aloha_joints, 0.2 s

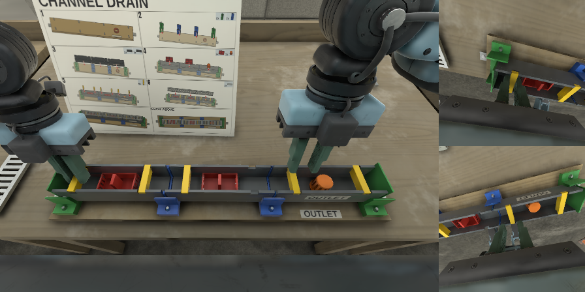R joints 132 39 -88 122 -64 95 -96, 360 -139 131, -26 0 -97, 0 -100 0, 24. L joints 126 61 -90 126 108 -98 66, 362 264 84, -27 0 -96, 0 -100 0, 11. Torso joints 347. Base. Head 0 56. Camera 205 0 415, 56 0 -83, 0 -100 0
[2.197, 1.067, -1.575, 2.202, 1.886, -1.714, 1.159, 0.10, 2.300, 0.685, -1.534, 2.123, -1.112, 1.653, -1.677, 0.22, 0.347, 0.000, 0.000, 0.000, 0.000, 0.978]

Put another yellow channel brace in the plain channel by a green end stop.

[2.187, 1.067, -1.579, 2.202, 1.875, -1.708, 1.157, 0.07, 2.300, 0.684, -1.534, 2.122, -1.112, 1.654, -1.677, 0.22, 0.346, 0.000, 0.000, 0.000, -0.003, 0.978]
